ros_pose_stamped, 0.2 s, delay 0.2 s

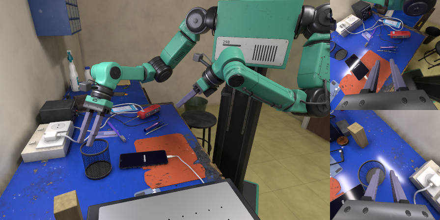R 529 -405 103, 60 -4 -80, -6 -100 0, 28. L 258 -190 168, -10 -67 -73, -99 15 0, 28. Camera 886 23 451, -82 -37 -43, -41 91 1
right_pose: {position: {x: 0.5285, y: -0.4051, z: 0.1034}, orientation: {x: 0.948, y: -0.029, z: 0.317, w: 0.009}}
right_gripper: {position: 0.0281}
left_pose: {position: {x: 0.2584, y: -0.1898, z: 0.1678}, orientation: {x: 0.606, y: -0.707, z: 0.239, w: 0.275}}
left_gripper: {position: 0.0280}

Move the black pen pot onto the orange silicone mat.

right_pose: {position: {x: 0.5288, y: -0.4054, z: 0.0955}, orientation: {x: 0.948, y: -0.029, z: 0.317, w: 0.009}}
left_pose: {position: {x: 0.2583, y: -0.1897, z: 0.1678}, orientation: {x: 0.606, y: -0.707, z: 0.239, w: 0.275}}
